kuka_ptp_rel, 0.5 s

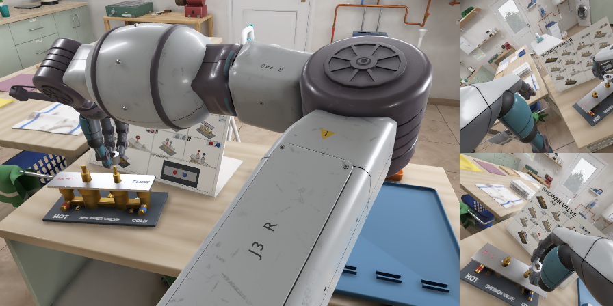R joints 149 27 -99 108 73 -75 78, 742 63 158, 0 0 -100, 99 12 0, 21, tips 21 37 153, 33 78 154, 9 80 154. L joints 132 67 -57 113 80 -98 42, 673 348 315, 0 0 -100, -100 0 0, 119, tips 21 14 152, 30 -130 154, 6 -130 154. Torso joints 273. Camera 165 -341 547, 84 19 -51, 22 -98 -1

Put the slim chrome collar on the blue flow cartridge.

R: PTP_REL {A1 -1.56, A2 0.05, A3 -0.53, A4 0.75, A5 -2.01, A6 0.42, A7 1.15}
R: GRIP(6.6)
